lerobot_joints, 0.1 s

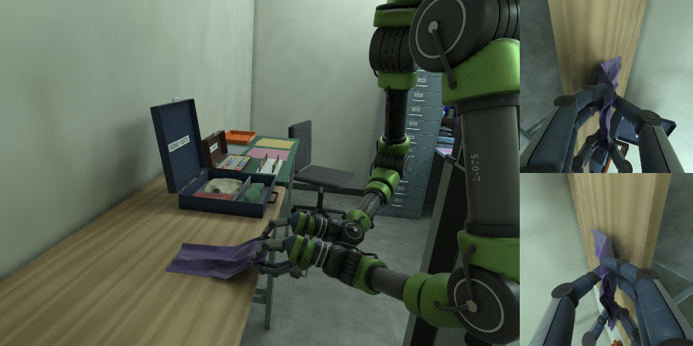R joints -60 -28 97 -120 -65 -54, 392 -51 884, 90 13 -41, -41 0 -91, 0, tips 0 -6 145, 12 4 146, -12 6 148. L joints -60 -28 97 -119 -65 -54, 392 52 882, 90 -12 -42, 42 0 91, 0, tips 0 8 146, 12 -6 147, -12 -6 147. Torso joints 676. Base. Camera 291 768 1356, 14 -94 -31, -99 -16 5
{"right_j1.pos": -60.1, "right_j2.pos": -28.1, "right_j3.pos": 97.1, "right_j4.pos": -120.2, "right_j5.pos": -64.7, "right_j6.pos": -54.1, "right_grip.pos": 0, "right_thumb_x.pos": 0.0, "right_thumb_y.pos": -6.3, "right_thumb_z.pos": 145.4, "right_index_x.pos": 11.5, "right_index_y.pos": 4.2, "right_index_z.pos": 146.1, "right_middle_x.pos": -11.5, "right_middle_y.pos": 5.9, "right_middle_z.pos": 147.8, "left_j1.pos": -60.5, "left_j2.pos": -28.0, "left_j3.pos": 97.1, "left_j4.pos": -119.2, "left_j5.pos": -65.1, "left_j6.pos": -54.4, "left_grip.pos": 0, "left_thumb_x.pos": 0.0, "left_thumb_y.pos": 7.8, "left_thumb_z.pos": 145.7, "left_index_x.pos": 11.5, "left_index_y.pos": -6.2, "left_index_z.pos": 147.2, "left_middle_x.pos": -11.5, "left_middle_y.pos": -5.6, "left_middle_z.pos": 146.6, "t1.pos": 675.8, "forward.pos": 0.0, "left.pos": 0.0, "turn_left.pos": 0.0}

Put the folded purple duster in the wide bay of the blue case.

{"right_j1.pos": -59.2, "right_j2.pos": -28.7, "right_j3.pos": 99.3, "right_j4.pos": -119.2, "right_j5.pos": -62.7, "right_j6.pos": -55.3, "right_grip.pos": 0, "right_thumb_x.pos": 0.0, "right_thumb_y.pos": 23.5, "right_thumb_z.pos": 125.5, "right_index_x.pos": 11.5, "right_index_y.pos": -18.5, "right_index_z.pos": 133.2, "right_middle_x.pos": -11.5, "right_middle_y.pos": -22.0, "right_middle_z.pos": 131.9, "left_j1.pos": -59.7, "left_j2.pos": -28.4, "left_j3.pos": 99.0, "left_j4.pos": -118.3, "left_j5.pos": -63.3, "left_j6.pos": -55.7, "left_grip.pos": 0, "left_thumb_x.pos": 0.0, "left_thumb_y.pos": -24.6, "left_thumb_z.pos": 124.7, "left_index_x.pos": 11.5, "left_index_y.pos": 21.2, "left_index_z.pos": 131.6, "left_middle_x.pos": -11.5, "left_middle_y.pos": 18.4, "left_middle_z.pos": 132.6, "t1.pos": 675.7, "forward.pos": -0.1, "left.pos": 0.1, "turn_left.pos": 0.0}
